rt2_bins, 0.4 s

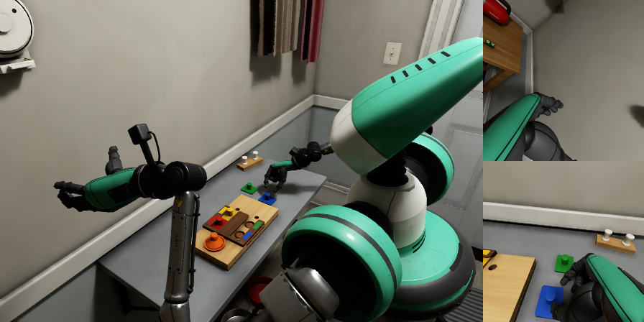R 514 -262 54, 5 52 -85, 99 -11 0, 18, tips 15 24 124, 15 71 126, 6 43 74, -10 40 66, -21 39 59. L 493 396 456, 99 -14 -4, -12 -93 35, 96, tips 15 12 123, 21 -106 124, 4 -106 125, -13 -107 122, -28 -104 102. Base. Camera -78 595 771, 57 -65 -50, -76 -65 -1

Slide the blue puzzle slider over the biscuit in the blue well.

0 128 127 127 128 128 132 205 128 128 128 128 128 128 128 128 128 128 128 128 128 128 128 128 128 128 128 128 128 0 128 128 128 128 128 128 128 128 128 128 128 128 128 128 128 128 128 128
